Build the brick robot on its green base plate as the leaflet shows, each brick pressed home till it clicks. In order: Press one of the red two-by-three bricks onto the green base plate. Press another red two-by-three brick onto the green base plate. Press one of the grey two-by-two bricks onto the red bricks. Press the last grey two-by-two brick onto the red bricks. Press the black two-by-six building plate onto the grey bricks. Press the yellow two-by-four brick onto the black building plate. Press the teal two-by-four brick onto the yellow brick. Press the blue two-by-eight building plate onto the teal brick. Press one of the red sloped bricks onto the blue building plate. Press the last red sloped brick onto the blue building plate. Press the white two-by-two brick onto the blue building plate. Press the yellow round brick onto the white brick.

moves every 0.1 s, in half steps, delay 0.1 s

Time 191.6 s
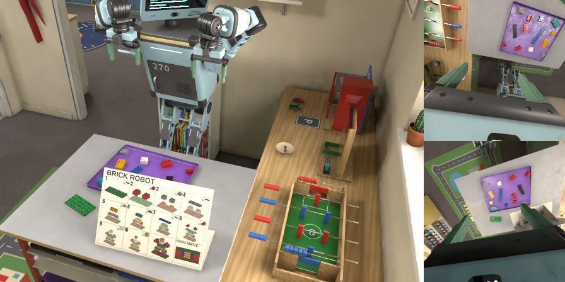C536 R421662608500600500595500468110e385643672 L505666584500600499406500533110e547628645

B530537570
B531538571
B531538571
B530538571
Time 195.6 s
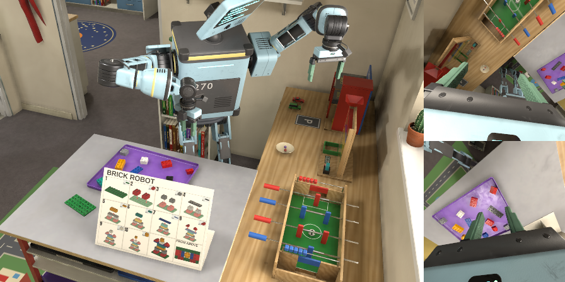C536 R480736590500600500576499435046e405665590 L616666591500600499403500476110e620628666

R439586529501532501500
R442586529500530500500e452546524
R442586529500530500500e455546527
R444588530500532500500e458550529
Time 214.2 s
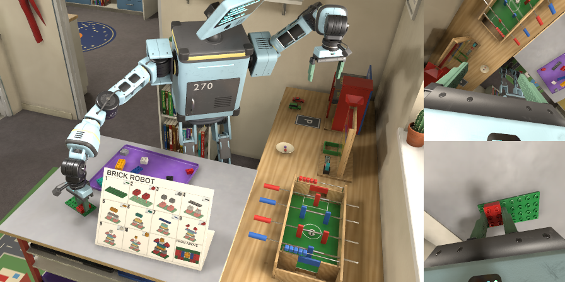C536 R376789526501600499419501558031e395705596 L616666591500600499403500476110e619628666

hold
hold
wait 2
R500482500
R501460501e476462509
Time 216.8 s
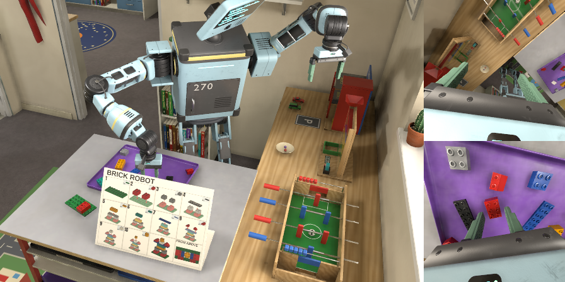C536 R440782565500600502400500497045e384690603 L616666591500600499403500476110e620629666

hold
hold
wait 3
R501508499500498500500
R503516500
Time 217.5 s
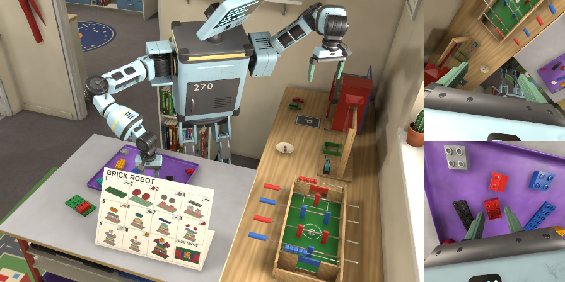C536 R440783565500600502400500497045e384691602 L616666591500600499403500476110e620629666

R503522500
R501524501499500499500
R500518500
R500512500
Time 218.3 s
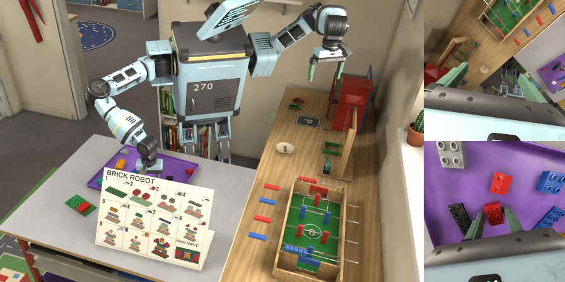C536 R441789565501600501400501496045e386693601 L616666591500600499403500476110e620629666

R500500500500500500460
R500500500500500500464
hold
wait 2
R500478500
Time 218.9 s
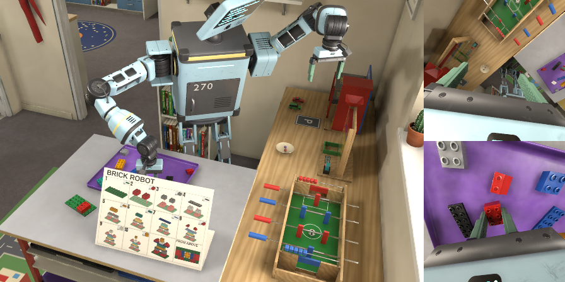C536 R441789565501600501400501496031e386693601 L616666591500600499403500476110e620629666

R496458499500502500500
R478446491500508500500e479474521
R457446486500514500500e475476528
R429458475500520500500e466484539
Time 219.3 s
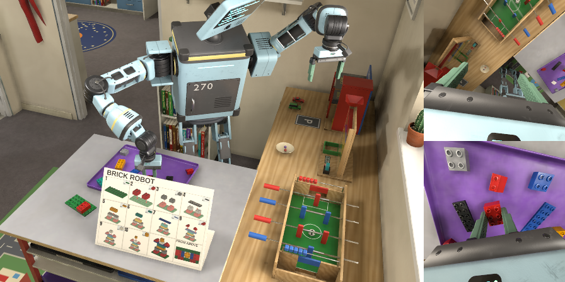C536 R439781564501600501400501499031e383690604 L616666591500600499403500476110e620629666

R409476467500522500500e467494540
R399490467501522501500e471500539
R400494462500522500500e480500528
R400504465500522500500e486502519
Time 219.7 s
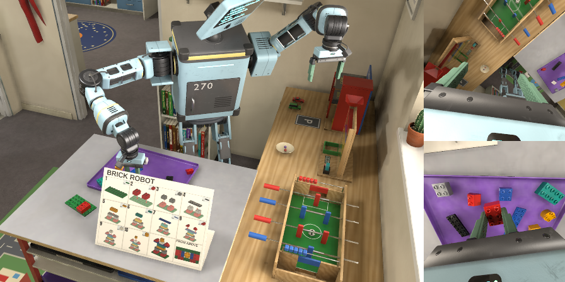C536 R421774557501600501401501514031e376688612 L616666591500600499403500476110e619628667

R399504464499522501500e490504515
R399502464499522501500e494504510
R399502464500522500500e501502499
R397506465500522500500
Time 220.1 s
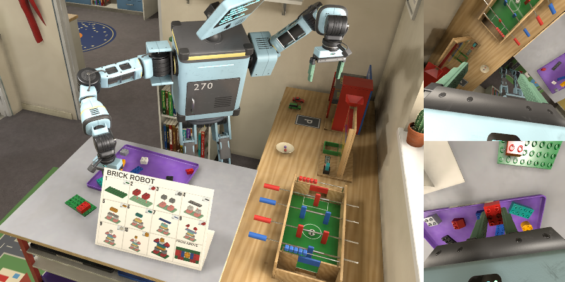C536 R399775549501600500405501531031e373689615 L616666591500600499403500476110e619628666

R400506462499522501500
R400512465499522501500
R403518465499522501500
R417528470499520501500
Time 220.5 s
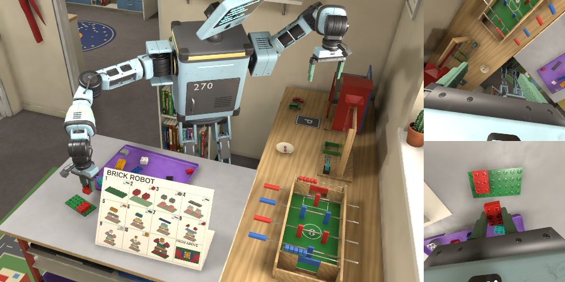C536 R376777541502600501411501546031e376691612 L616666591500600499403500476110e620628666

R440536477499516501500
R467536486499510501500
R487528494499506501500
R496516499
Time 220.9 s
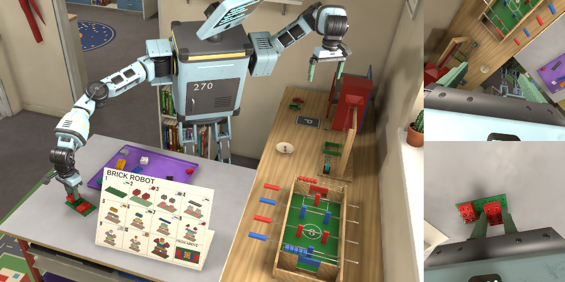C536 R363784536502600500418502557031e384698604 L616666591500600499403500476110e620628666

R500508500
hold
hold
hold
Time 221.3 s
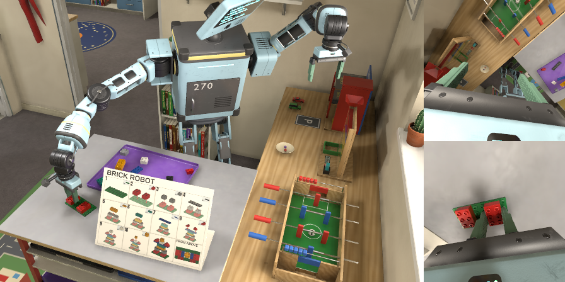C536 R362786536501600500418501558031e385700603 L616666591500600499403500476110e620628666

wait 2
R500502500
R501506499
R501508499
R501506499
hold
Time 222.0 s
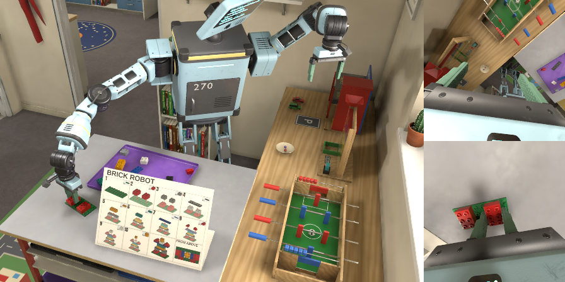C536 R363787536501600500418501558031e386701603 L616666591500600499403500476110e620628666

R501502501
R500500503
R499498501
R499500499
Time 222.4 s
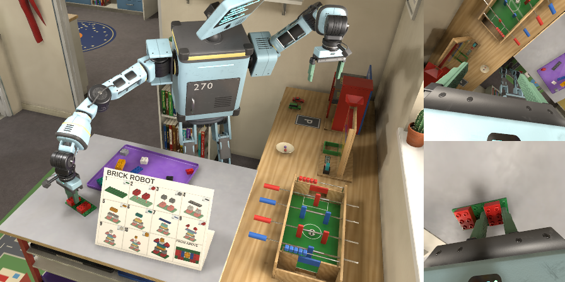C536 R363788536501600499418501558031e385701603 L616666591500600499403500476110e620628666

R500500497
R503500500
hold
R499510501
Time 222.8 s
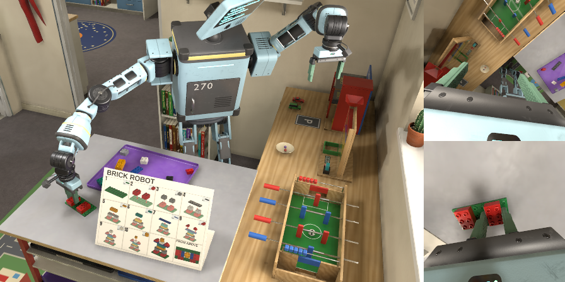C536 R363788536501600500418501558031e386701602 L616666591500600499403500476110e619628666

R497522500
R499530501
R499534501
R499534501
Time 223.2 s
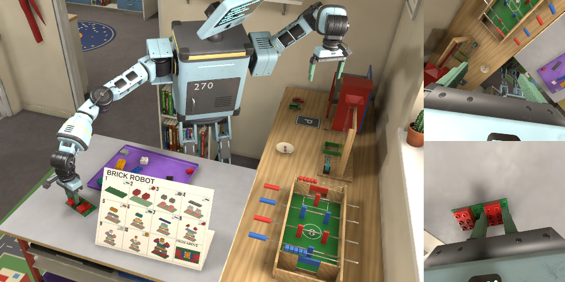C536 R363789536501600499418502558031e387703601 L616666591500600499403499476110e620628666

hold
R499518501
R499502501
R499500501
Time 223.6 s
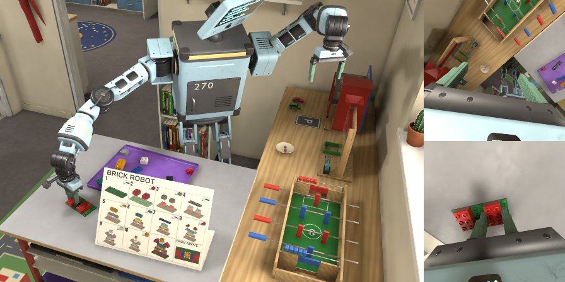C536 R363789536501600499419501558031e387703602 L616667591500600499403499476110e620629666

hold
hold
hold
hold
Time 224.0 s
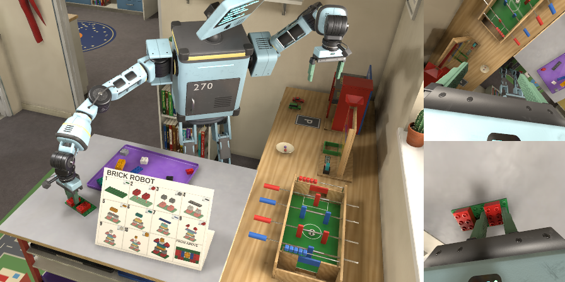C536 R363789536501600499418501558031e386702602 L616666591500600499403500476110e619628666

hold
R500500500500500500514
hold
hold
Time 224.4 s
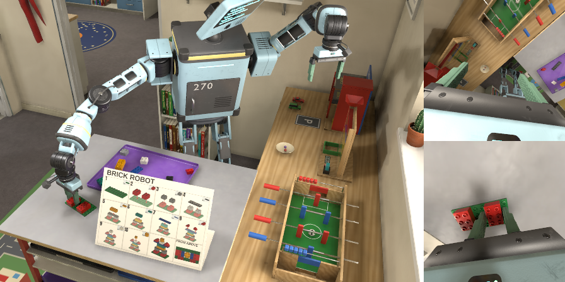C536 R363789536501600499418501558043e386702602 L616666591500600499403500476110e619628666

R500500500
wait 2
R500480500
R500458503500498500500
R507444519500482500500
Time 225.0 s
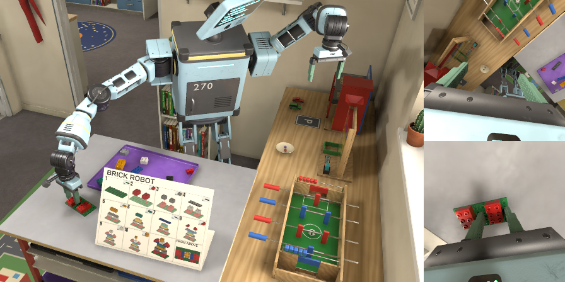C536 R363785536501600499418501558045e385701603 L616666591500600499403500476110e620628666

R517444541501466499500
R527456564501456499500
R536472580500452500500
R540486591500450500500
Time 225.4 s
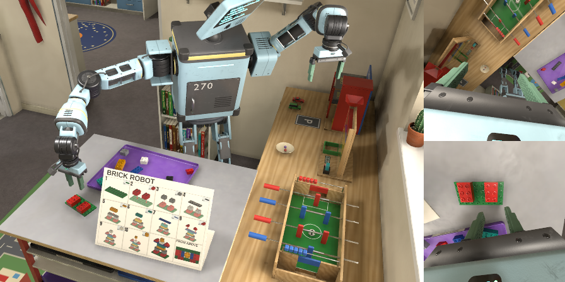C536 R367775546501600500406501534045e374691615 L616666591500600499403500476110e620628666

R543494597501446499500
R544500598501446499500
R544502601501446499500
R544502601503444500500e480508586 Le500500500
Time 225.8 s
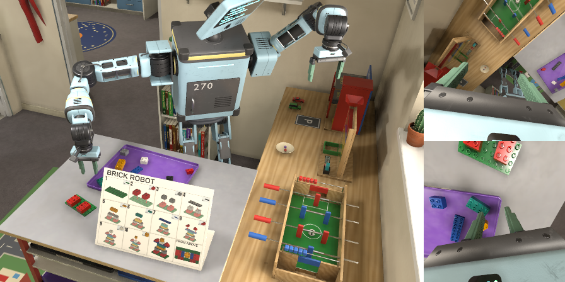C536 R376773567501600499400501495045e364690636 L616666591500600499403500476110e620628666

R543502599503446500500e485512583
R544502598501446499500
R543502599503446497500
R543502597501446499500
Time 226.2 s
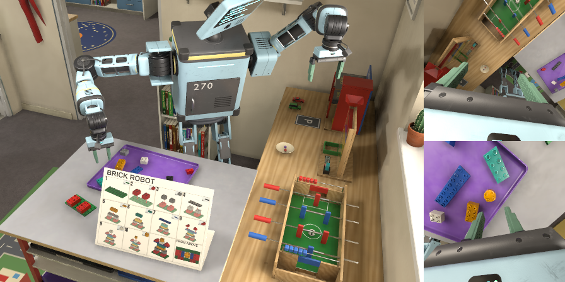C536 R385773589500600500411500455045e360691655 L616666591500600499403500476110e619628666

R543504599501446499500e503496575
R543510599503446500500e504496573
R540514597503446500500e508490563
R536524586501452499500e507484546
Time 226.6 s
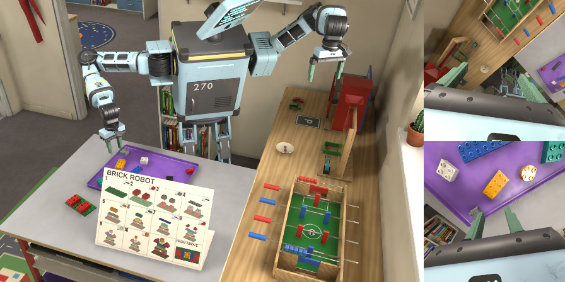C536 R395775610500600501437501423045e360690671 L616666591500600499403500476110e620628666

R528534565501460499500e504488522
R518534540501470499500
R508530518500482500500
R502518504500492500500
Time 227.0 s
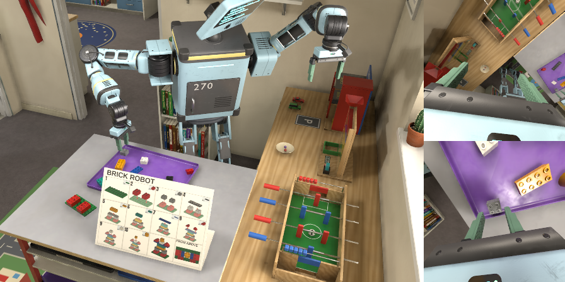C536 R400781623500600501460501408045e361688677 L616666591500600499403500476110e620628666

R500508500
hold
R500502500
hold
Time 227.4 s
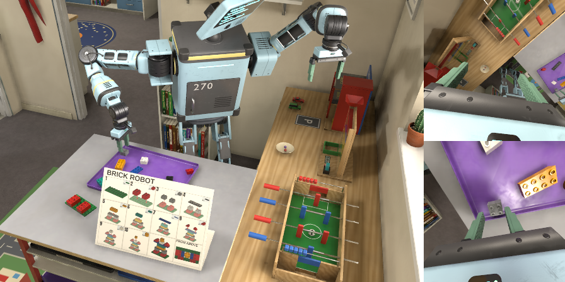C536 R400783623500600501462501407045e361688676 L616666591500600499403500476110e620628666

hold
hold
R500506497
R500514494e496496478
R500522494e494490468
